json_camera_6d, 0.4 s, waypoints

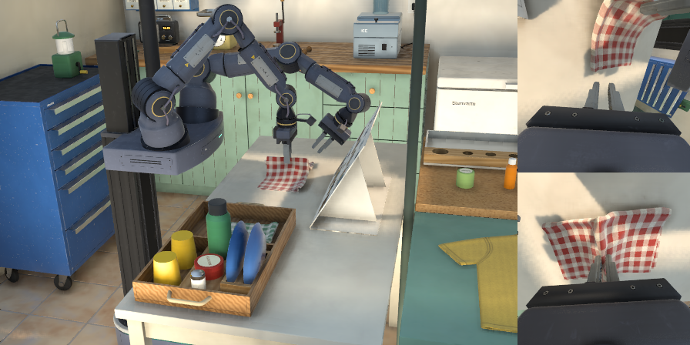R 99 -46 2139, 4 92 39, -28 38 -88, 8. L 213 -90 2242, -59 66 47, -76 -65 -4, 16. Base. Camera 844, -4 -92 -38
{"right": {"position": [0.099, -0.046, 2.139], "rotation": [0.960, 0.072, -0.272, -0.278, 0.383, -0.881], "gripper": 0.008}, "left": {"position": [0.213, -0.090, 2.242], "rotation": [-0.275, 0.378, -0.884, -0.763, -0.645, -0.039], "gripper": 0.016}, "base": [0.000, 0.000, 0.000]}

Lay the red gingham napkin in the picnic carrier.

{"right": {"position": [0.087, -0.124, 2.088], "rotation": [0.942, 0.101, -0.321, -0.335, 0.370, -0.866], "gripper": 0.005}, "left": {"position": [0.213, -0.090, 2.242], "rotation": [-0.274, 0.379, -0.884, -0.764, -0.645, -0.040], "gripper": 0.016}, "base": [0.000, 0.000, 0.000]}
